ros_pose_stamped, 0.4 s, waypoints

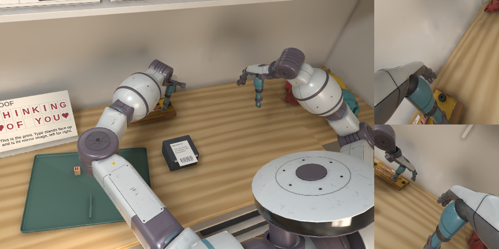R 720 -282 245, 0 0 -100, 100 0 0, 119, tips 21 -14 152, 30 130 154, 6 130 155. L 957 -24 74, 0 0 -100, -82 57 0, 119, tips 22 13 152, 33 -128 154, 9 -123 156. Base. Camera -13 418 1018, 60 -35 -72, -39 -91 12
right_pose: {position: {x: 0.7201, y: -0.2822, z: 0.2453}, orientation: {x: 0.707, y: 0.707, z: 0.000, w: 0.000}}
right_gripper: {position: 0.1190}
right_thumb: {thumb_x: 0.0213, thumb_y: -0.0136, thumb_z: 0.1519}
right_index: {index_x: 0.0300, index_y: 0.1296, index_z: 0.1536}
right_middle: {middle_x: 0.0057, middle_y: 0.1303, middle_z: 0.1545}
left_pose: {position: {x: 0.9569, y: -0.0238, z: 0.0740}, orientation: {x: 0.461, y: -0.887, z: -0.001, w: 0.002}}
left_gripper: {position: 0.1188}
left_thumb: {thumb_x: 0.0220, thumb_y: 0.0133, thumb_z: 0.1520}
left_index: {index_x: 0.0327, index_y: -0.1284, index_z: 0.1540}
left_middle: {middle_x: 0.0088, middle_y: -0.1235, middle_z: 0.1555}
base: {forward: 0.0000, left: 0.0000, turn_left: 0.000}

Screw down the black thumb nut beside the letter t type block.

right_pose: {position: {x: 0.7199, y: -0.2822, z: 0.2455}, orientation: {x: 0.707, y: 0.707, z: 0.000, w: 0.000}}
right_index: {index_x: 0.0300, index_y: 0.1295, index_z: 0.1536}
right_middle: {middle_x: 0.0057, middle_y: 0.1302, middle_z: 0.1545}
left_pose: {position: {x: 0.9569, y: -0.0238, z: 0.0755}, orientation: {x: 0.475, y: -0.880, z: -0.001, w: 0.002}}
left_gripper: {position: 0.1077}
left_thumb: {thumb_x: 0.0217, thumb_y: 0.0053, thumb_z: 0.1530}
left_index: {index_x: 0.0333, index_y: -0.1201, index_z: 0.1548}
left_middle: {middle_x: 0.0090, middle_y: -0.1194, middle_z: 0.1546}
base: {forward: -0.0001, left: 0.0000, turn_left: 0.000}
